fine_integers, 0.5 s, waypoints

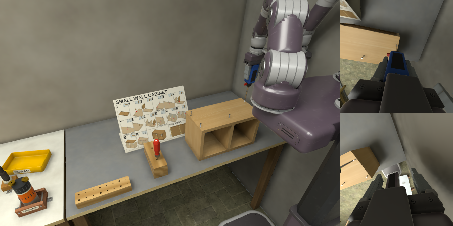R 379 -275 1178, 0 0 -100, -20 -98 0, 80. L 451 -77 1175, 1 0 -100, 1 -100 0, 46. Base. Camera -353 691 1659, 77 -29 -57, -37 -93 -2
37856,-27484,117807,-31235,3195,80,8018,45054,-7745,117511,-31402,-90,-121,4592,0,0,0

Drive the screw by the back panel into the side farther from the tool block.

37975,-27519,117787,-31238,3195,106,8018,45014,-7647,116330,-31397,27,-105,3649,1,20,2
